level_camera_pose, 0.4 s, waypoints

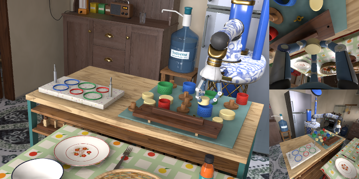R 331 541 1277, -12 99 -8, 11 -6 -99, 43, tips 0 -32 146, 23 13 146, -25 14 146. Base. Camera 698, 2 38 93, 100 -6 0
R583635569488599492511494401043t500500500i500500500m500500500 B500500500

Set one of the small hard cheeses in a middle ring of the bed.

R583635569488599492511493401028t500509497i489494496m511492496 B500402501
